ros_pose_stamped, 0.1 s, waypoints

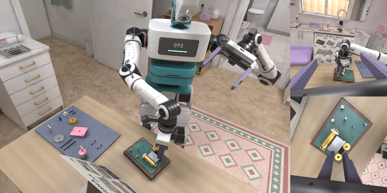R 601 -56 868, 0 0 -100, -98 21 0, 25. L 450 132 1192, 72 -63 -30, -56 -78 29, 128. Base. Camera 1086 -131 1562, -78 -2 -62, -7 100 6
right_pose: {position: {x: 0.6006, y: -0.0561, z: 0.8681}, orientation: {x: 0.629, y: -0.777, z: 0.000, w: 0.003}}
right_gripper: {position: 0.0255}
left_pose: {position: {x: 0.4503, y: 0.1322, z: 1.1918}, orientation: {x: 0.789, y: -0.164, z: 0.515, w: 0.292}}
left_gripper: {position: 0.1280}
base: {forward: 0.0000, left: 0.0000, turn_left: 0.000}

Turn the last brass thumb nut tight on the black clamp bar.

right_pose: {position: {x: 0.6006, y: -0.0562, z: 0.8685}, orientation: {x: 0.797, y: -0.604, z: 0.001, w: 0.003}}
left_pose: {position: {x: 0.4500, y: 0.1320, z: 1.1923}, orientation: {x: 0.789, y: -0.164, z: 0.515, w: 0.292}}
base: {forward: -0.0002, left: 0.0000, turn_left: 0.000}
